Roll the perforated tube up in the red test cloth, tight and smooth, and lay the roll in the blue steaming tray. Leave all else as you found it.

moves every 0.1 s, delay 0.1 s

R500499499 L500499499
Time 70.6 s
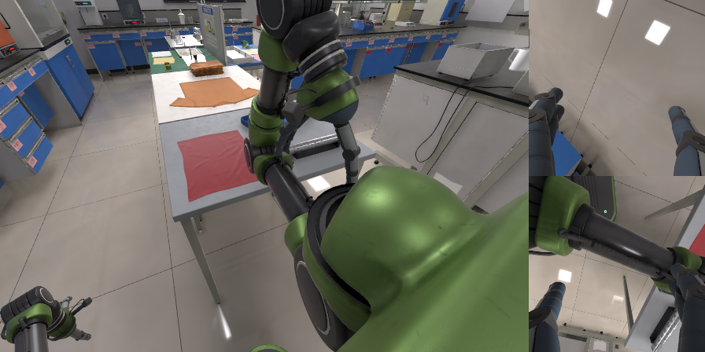C541 R523558325500600500426500568126t500425646i512574647m488574647e501582366 L335716305465588532565548441126t500575645i512426647m488426647e405635241 E452541

L500498499
R500496499e498498499 L500496499e499495501
R501492499e499494499 L501492499e499491501
R501488498e499490499 L501488499e499487501
R501485498e499487499 L501484499e499483501
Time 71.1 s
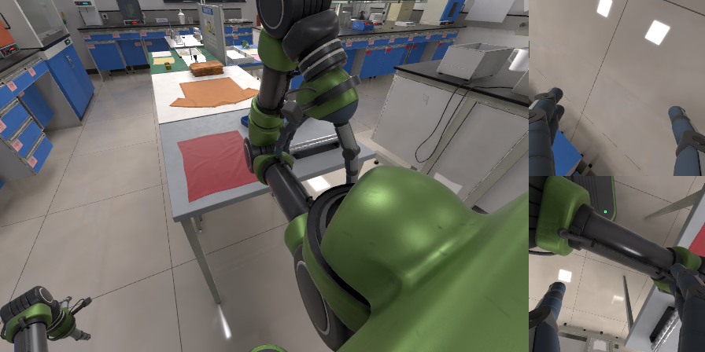C541 R523557325500600500426500568126t500425646i512574647m488574647e501581366 L335715305465588532565548441126t500575645i512426647m488426647e405635241 E452541

R500481498e498483499 L501481500e499479501
R500477499e498479499 L500477500e499476501
R500473499e498475499 L500473499e499475501
R500470499e498472500 L500469499e500475500
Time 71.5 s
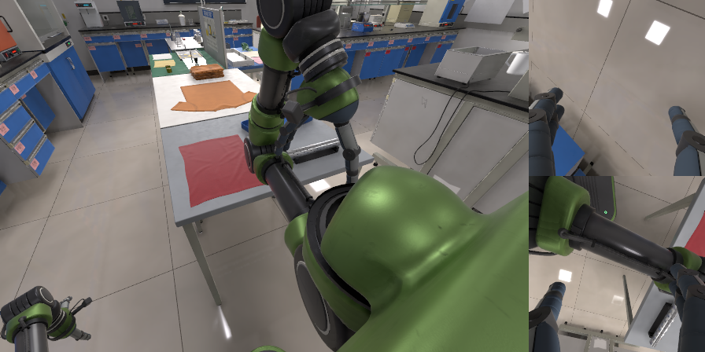C541 R523557325500600500426500568126t500425646i512574647m488574647e501580366 L335715305465588532565548441126t500575645i512426647m488426647e405634241 E452541

R501471499e498473500 L501470499e500475500
R501472498e498474500 L501472499e500474501
R501473499e498475499 L500473499e499473501
R500473499e498475499 L500473499e499473501
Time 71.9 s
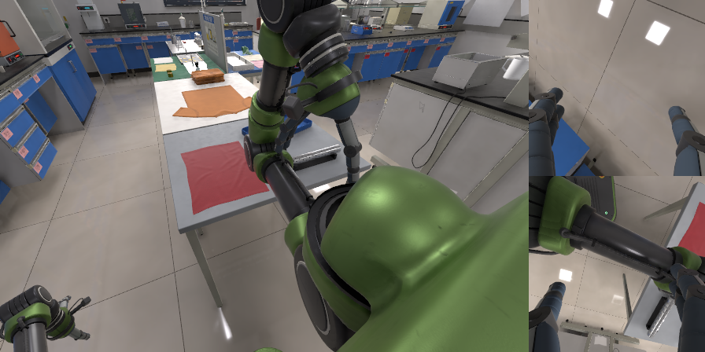C541 R523556325500600500426500568126t500425646i512574647m488574647e501578366 L335714305465588532565548441126t500575645i512426647m488426647e405635240 E452541

R500476499e498478499 L500475499e498473501
R500476498e498478499 L501475499e499473501
R500475498e498477499 L501474499e499472501
R500473498e498475499 L500472500e499471501
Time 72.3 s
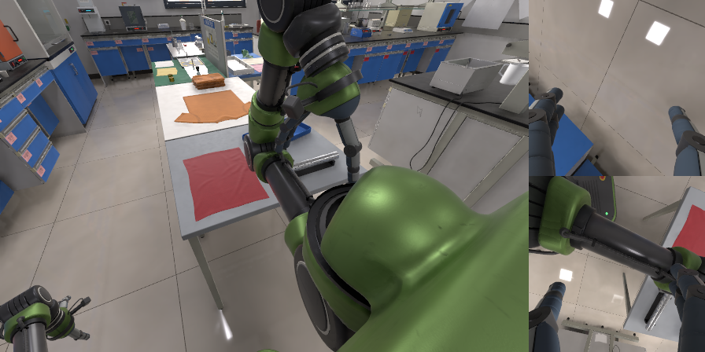C541 R523556325500600500426500568126t500425646i512574647m488574647e501579366 L335714305465588532565548441126t500575645i512426647m488426647e405635240 E452541

R501474499e498476499 L500474499e498472502
R501474499e498476499 L500473499e498473501
R501474499e498476499 L501474499e499473501
R500474498e498477499 L501474499e499472501
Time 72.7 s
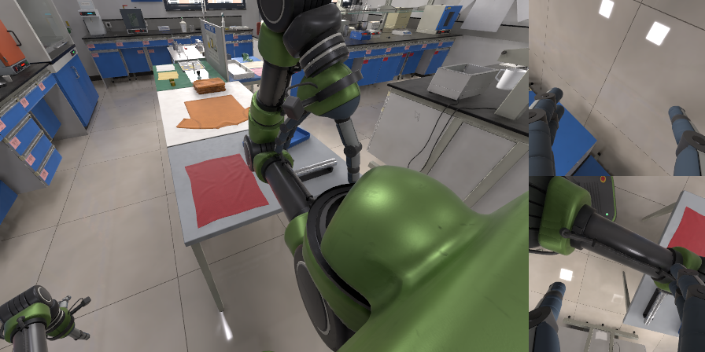C541 R523556325500600500426500568126t500425646i512574647m488574647e501580366 L335714305465588532565548441126t500575645i512426647m488426647e405636240 E452541

R500473498e498476499 L501474499e498472502
R500474498e498476499 L500474499e498472502
R500474499e498477499 L500474499e498473501
R501475499e498477499 L500474499e498473501
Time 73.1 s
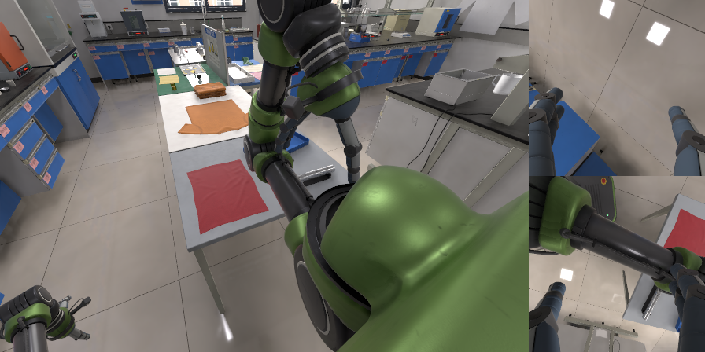C541 R523556325500600500426500568126t500425646i512574647m488574647e501579366 L335714305465588532565548441126t500575645i512426647m488426647e405635240 E452541

R501475499e498477499 L501474499e499473501
R501475498e498477499 L501474499e498472502
R500474498e498476499 L501473499e499472501
R500474498e498476499 L500474499e498472502
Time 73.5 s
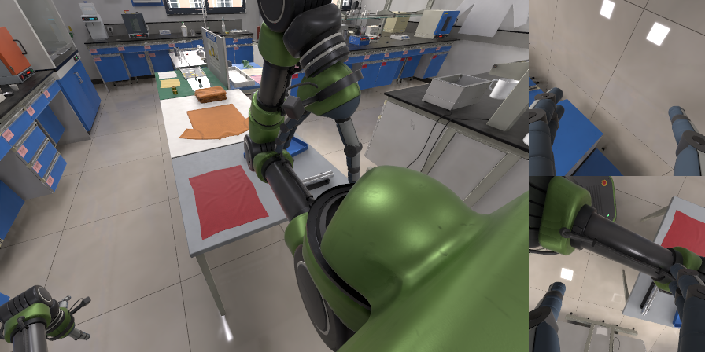C541 R523556325500600500426500568126t500425646i512574647m488574647e501579366 L335714305465588532565548441126t500575645i512426647m488426647e405635240 E452541

R500474499e498477499 L500474499e498473502
R500475499e498477499 L500475499e498473502
R501475499e498478499 L500475499e498473502
R501475498e498477499 L501474499e499473501
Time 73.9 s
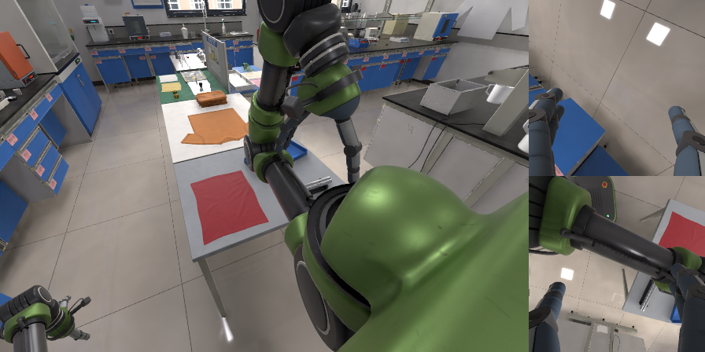C541 R523556325500600500426500568126t500425646i512574647m488574647e501579366 L335714305465588532565548441126t500575645i512426647m488426647e405635240 E452541

R501473498e498476499 L501473499e499473501
R500474498e498476499 L501474499e499472501
R500474498e498477499 L501474499e498472502
R500475499e498477499 L500474499e498472502
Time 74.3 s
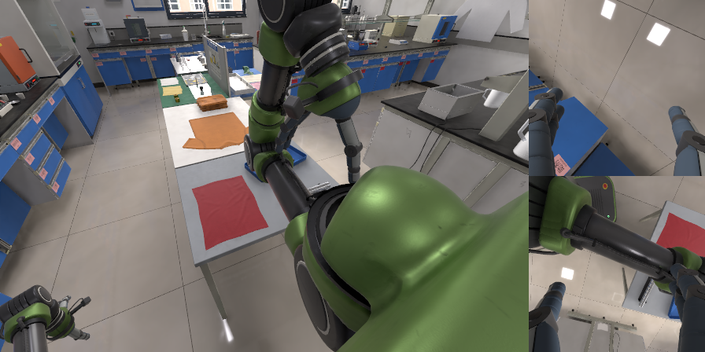C541 R523556325500600500426500568126t500425646i512574647m488574647e501580366 L335714305465588532565548441126t500575645i512426647m488426647e405636240 E452541

R500475499e498477499 L500474499e498473502
R501475499e498478499 L500475499e498473502
R501475498e498477499 L501475499e498473501
R501475498e498477499 L501474499e498473501
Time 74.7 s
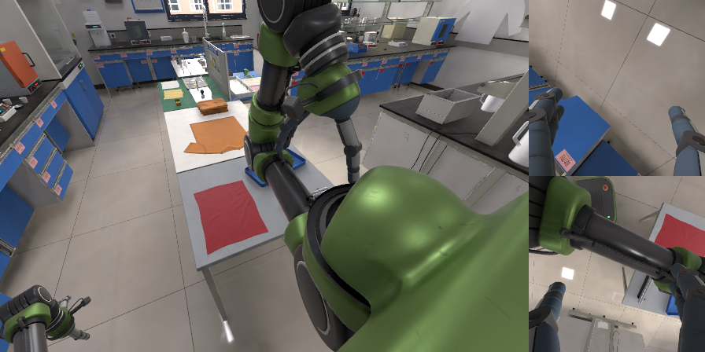C541 R523556325500600500426500568126t500425646i512574647m488574647e501579366 L335714305465588532565548441126t500575645i512426647m488426647e405635240 E452541

R500475498e498477499 L501474499e498473501
R500475498e497478499 L500475498e498473501
R500475498e497477499 L500475498e498473501
R501475498e498477499 L500475499e498473502
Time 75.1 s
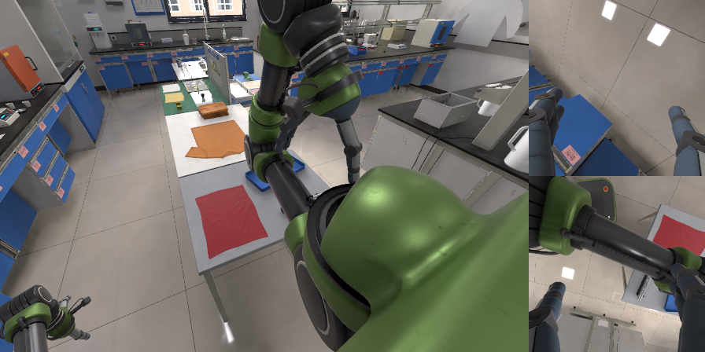C541 R523556325500600500426500568126t500425646i512574647m488574647e501579366 L335714305465588532565548441126t500575645i512426647m488426647e405635240 E452541

R501476498e498479499 L501476499e498473502
R501479498e498482499 L501479499e497472503
R500483499e498486498 L501482499e497472503
R500487499e498490498 L500486499e497478503
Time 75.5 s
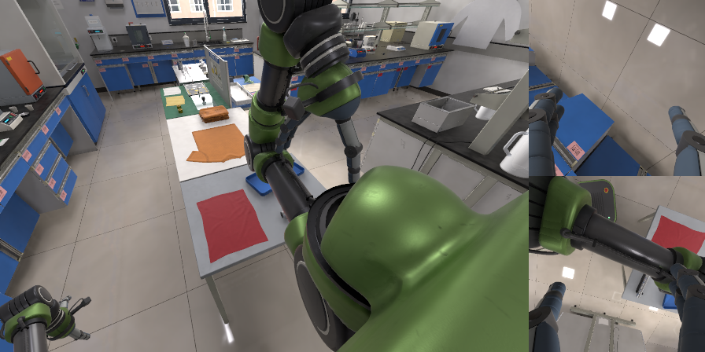C541 R523556325500600500426500568126t500425646i512574647m488574647e501580366 L335715305465588532565548441126t500575645i512426647m488426647e405635240 E452541

R500491499 L500490499e497485502
hold
hold
hold
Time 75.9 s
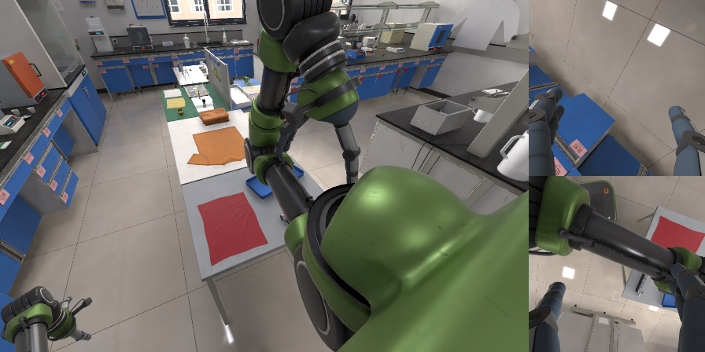C541 R523558325500600500426500568126t500425646i512574647m488574647e501582366 L335716305465588532565548441126t500575645i512426647m488426647e405635241 E452541

hold
R501496498e498498499 L501496498e499495501
R501490498e498493499 L501490498e499489501
R501483498e498486499 L501483498e498482501
R501477498e497479499 L501477499e498476502
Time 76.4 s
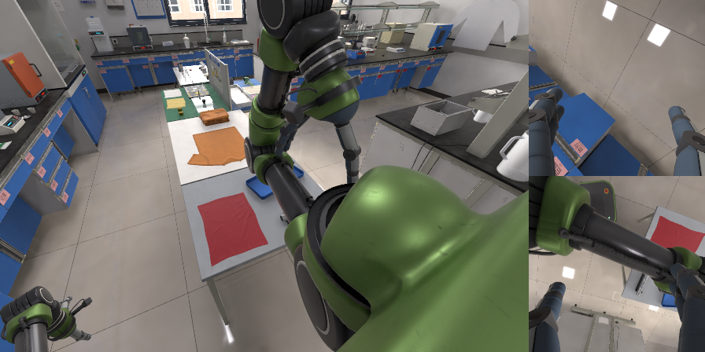C541 R523557325500600500426500568126t500425646i512574647m488574647e501581366 L335715305465588532565548441126t500575645i512426647m488426647e405636240 E452541

R500472498e497474499 L501471499e499474501
R500468498e497470500 L501467499e500474500
R500469498e497472499 L501469498e499473501
R501472498e498474499 L500472499e498471501
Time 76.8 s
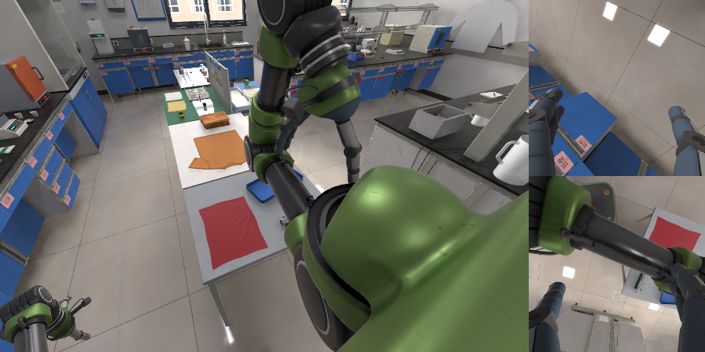C541 R523556325500600500426500568126t500425646i512574647m488574647e501580366 L335714305465588532565548441126t500575645i512426647m488426647e406636240 E452541

R501474498e498476499 L500474498e498471502
R501474498e498476499 L500473499e498472502
R500475498e497477499 L501474499e498473502
R500476498e497478499 L501475499e498473502
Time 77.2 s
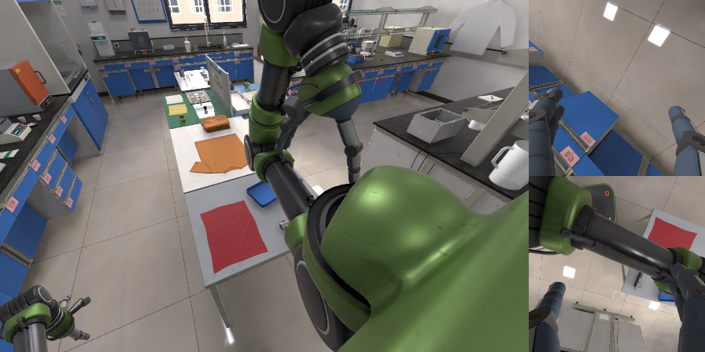C541 R523556325500600500426500568126t500425646i512574647m488574647e501580366 L335714305465588532565548441126t500575645i512426647m488426647e406636240 E452541

R500475498e497478499 L501475498e498473502
R501474498e498477499 L500474498e498472502
R501474498e498476499 L500474498e498472502
R501475498e498477499 L501474499e498472502
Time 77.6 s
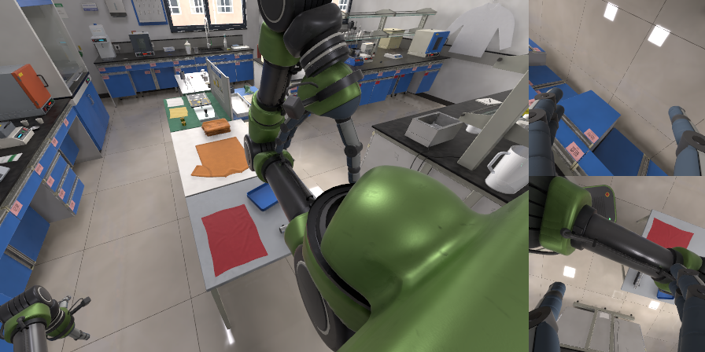C541 R523556325500600500426500568126t500425646i512574647m488574647e501581366 L335714305465588532565548441126t500575645i512426647m488426647e406637240 E452541

R500476498e497478499 L501475499e498472502
R500476498e497478499 L501475499e498472502
R500475498e497478499 L501475498e498472502
R501474498e498477499 L500474498e498471502
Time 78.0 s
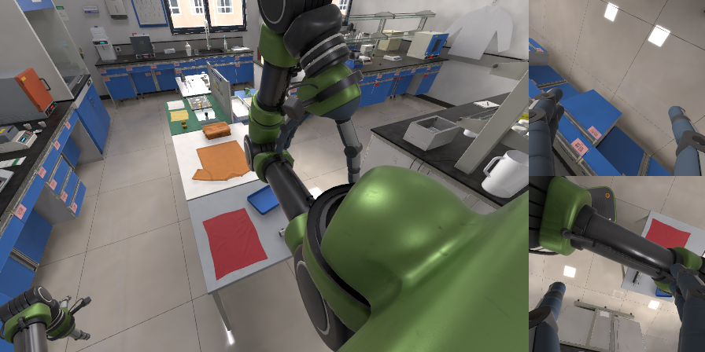C541 R523556325500600500426500568126t500425646i512574647m488574647e501580366 L335714305465588532565548441126t500575645i512426647m488426647e406636240 E452541

R501476498e498479499 L501476498e497470502
R501481498e498484498 L501481498e496470504
R500488498 L501487499e496478503
hold
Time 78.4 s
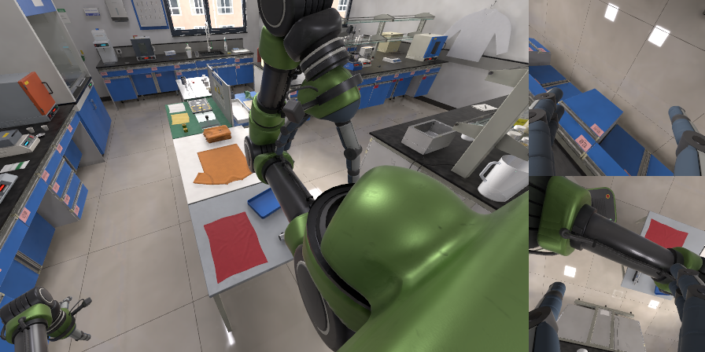C541 R523558325500600500426500568126t500425646i512574647m488574647e501582366 L335716305465588532565548441126t500575645i512426647m488426647e405636240 E452541

hold
hold
B501498499
B505493495
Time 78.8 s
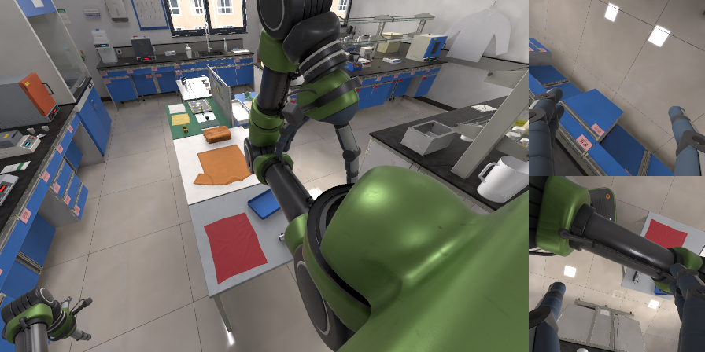C541 R523558325500600500426500568126t500425646i512574647m488574647e501582366 L335716305465588532565548441126t500575645i512426647m488426647e405636241 E452541

R502499499 B511485488
B517477481
B523468475
B528461470
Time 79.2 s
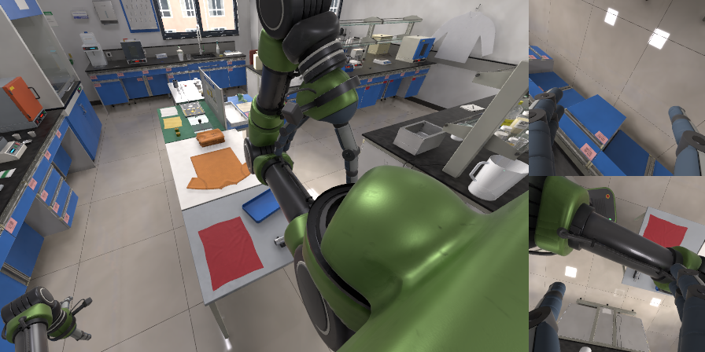C541 R523557326500600500426500568126t500425646i512574647m488574647e502582369 L335716307465588533565548441126t500575645i512426647m488426647e405635244 E452541

B532454465
B534450461
L502498498 B536446458
B538444456
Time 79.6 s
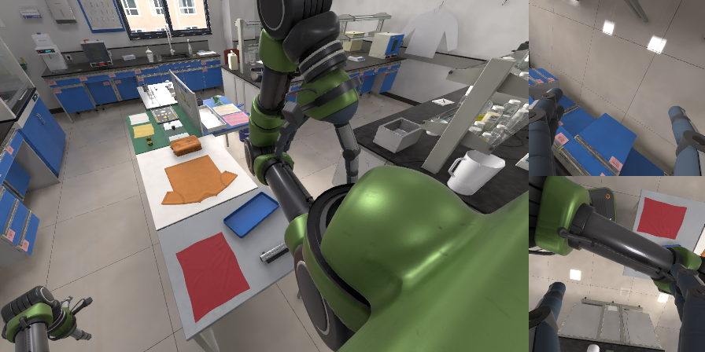C541 R523558325500600500426501568126t500425646i512574647m488574647e502582365 L336716305465588532565548440126t500575645i512426647m488426647e406635240 E452541

B539443455
B539443456
B537445457
B535448460
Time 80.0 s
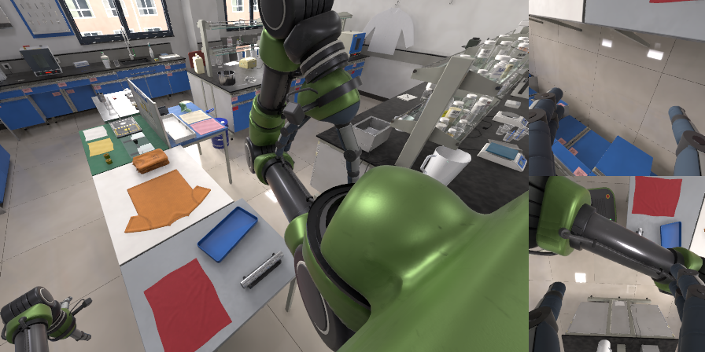C541 R523558325500600500426500568126t500425646i512574647m488574647e499581362 L335716305465588532565548441126t500575645i512426647m488426647e405636235 E452541

B533453463
B529458467
B524465472
B519473479
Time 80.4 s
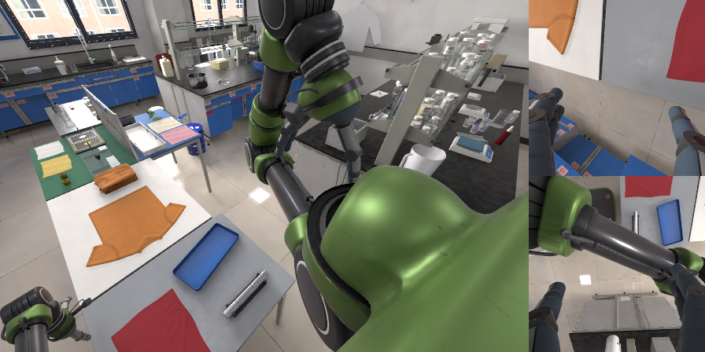C541 R523558324500600499426500568126t500425646i512574647m488574647e501581364 L335716303465588532565547440126t500575645i512426647m488426647e405636238 E452541

B514481485
B508490491
B505497497
B510500500
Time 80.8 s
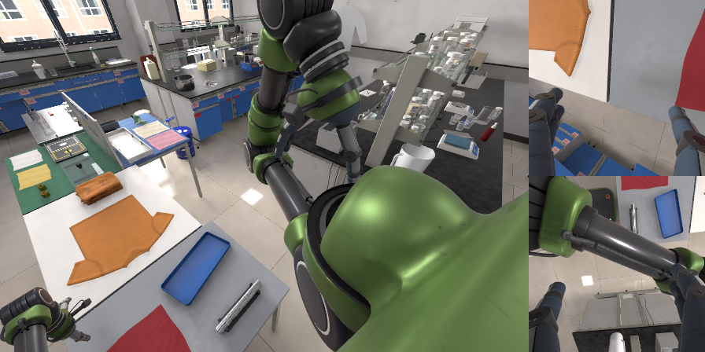C541 R523558324500600500426500568126t500425646i512574647m488574647e500581364 L335715303465588532565548440126t500575645i512426647m488426647e405636238 E452541

B520500501
B531500500
B539500500
B543500500
